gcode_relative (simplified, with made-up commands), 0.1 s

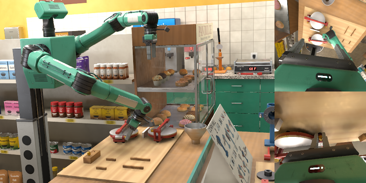R 567 -154 46, -48 -1 -88, 2 -100 0, 14. L 703 -58 487, 0 0 -100, 0 -100 0, 110. Camera 1130 -1971 651, -26 95 -18, 97 25 -5

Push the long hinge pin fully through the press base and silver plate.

T1 G91 G1 X-0.9 Y-0.1 Z0.1 A0.0 B0.0 C0.0 S0.0
T2 G91 G1 X-0.1 Y-0.1 Z0.0
